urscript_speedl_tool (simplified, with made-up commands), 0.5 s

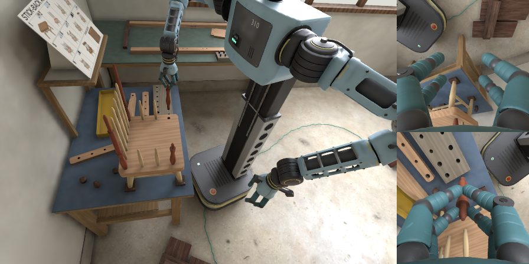R -99 677 878, -1 100 0, 94 1 -34, 0, tips 19 -7 130, 19 6 130, -19 12 131, -19 -13 131. L 280 731 300, -19 98 7, -33 0 -94, 50, tips 19 33 131, 19 -33 131, -19 -33 131, -19 33 131. Base. Camera 1595, 7 77 63, 100 -9 0

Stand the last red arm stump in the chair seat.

right: speedl(in_tool([-0.154, 0.068, -0.139, 0.00, 0.00, 0.00]), a=5)
right: rq_move(255)
right: set_thumb([0.000, 0.000, 0.000])
right: set_index([0.000, 0.000, 0.000])
right: set_middle([0.000, 0.000, 0.000])
right: set_ring([0.000, 0.000, 0.000])
left: speedl(in_tool([0.000, 0.000, 0.000, 0.00, 0.00, 0.00]), a=5)
left: rq_move(142)
left: set_thumb([0.000, 0.000, 0.000])
left: set_index([0.000, 0.000, 0.000])
left: set_middle([0.000, 0.000, 0.000])
left: set_ring([0.000, 0.000, 0.000])
set_base([0.000, 0.000, 0.000])
